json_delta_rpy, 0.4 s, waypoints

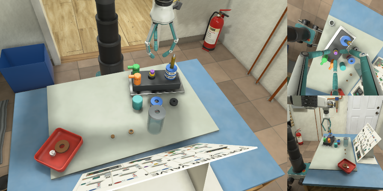R 447 125 977, 0 0 -100, 100 -9 0, 39, tips 0 -26 199, 22 13 199, -22 13 199. Base. Camera 1053 -147 1484, -61 23 -76, 30 95 5

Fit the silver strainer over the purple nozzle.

{"arm": {"position": {"x": -68.5, "y": 108.4, "z": -101.8}, "rotation": {"roll": -0.1, "pitch": 0.1, "yaw": -0.5}, "thumb": {"thumb_x": 0.0, "thumb_y": -0.7, "thumb_z": 0.0}, "index": {"index_x": 0.3, "index_y": 0.0, "index_z": -0.1}, "middle": {"middle_x": -0.2, "middle_y": 0.2, "middle_z": -0.1}}, "base": {"forward": 0.0, "left": -0.1, "turn_left": 0.0}}
